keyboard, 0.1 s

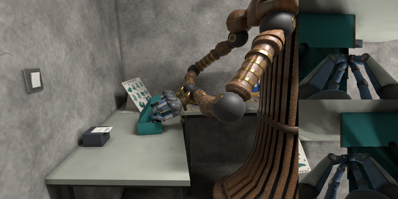R -4 319 1239, -93 37 0, -27 -67 -69, 1, tips 0 -10 178, 12 0 178, 1 10 178, -11 -1 178. L -2 320 1045, -93 36 -1, 27 67 -69, 2, tips 0 12 178, 11 0 178, 1 -11 178, -11 1 178. Base. Camera 1236, -2 21 98, 100 8 0

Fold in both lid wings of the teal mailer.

R> r1 x1 thumb 0 -14 10 index 18 2 14 middle 3 21 17 ring -19 -2 15 L> x2 index 0 1 0 ring 0 -1 1
